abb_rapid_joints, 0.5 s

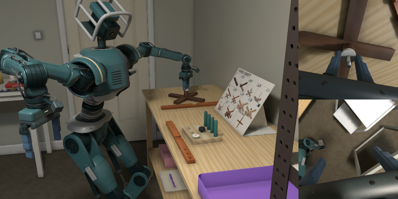R joints 45 123 -53 84 113 -89 -31, 196 -670 275, 0 0 -100, 0 -100 0, 110. L joints 66 97 -84 69 100 -73 -46, 278 696 81, 1 0 -100, -30 -95 0, 33. Torso joints 366. Base. Camera 781 -1296 659, -35 89 -31, 93 36 -3
T_ROB_R: MoveAbsJ [44.8,122.8,-53.2,84.0,112.9,-89.2,-31.3], vmax, fine, tool0;
T_ROB_R: g_MoveTo 110.0;
T_ROB_L: MoveAbsJ [65.6,97.1,-84.5,69.4,99.8,-73.3,-46.4], vmax, fine, tool0;
T_ROB_L: g_MoveTo 32.9;
Set_torso [366.3];
Set_base [0.0,0.0,0.0];

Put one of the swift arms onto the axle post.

T_ROB_L: MoveAbsJ [65.6,97.4,-84.3,69.6,99.7,-73.5,-46.4], vmax, fine, tool0;
T_ROB_L: g_MoveTo 47.9;
Set_base [-0.1,0.0,0.0];
